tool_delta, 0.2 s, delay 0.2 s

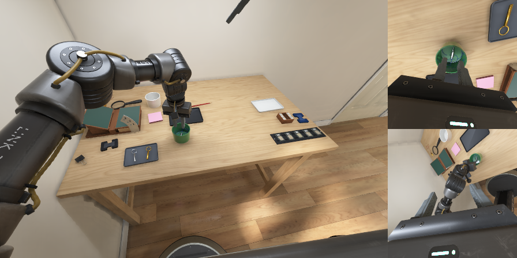R 58 51 468, -58 81 12, 78 59 -19, 80. L -66 476 473, 2 100 2, -98 1 21, 26. Base. Camera 582, 0 73 68, 100 0 0

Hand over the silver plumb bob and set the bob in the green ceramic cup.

R500500500 L498499435500501500537 B500500500
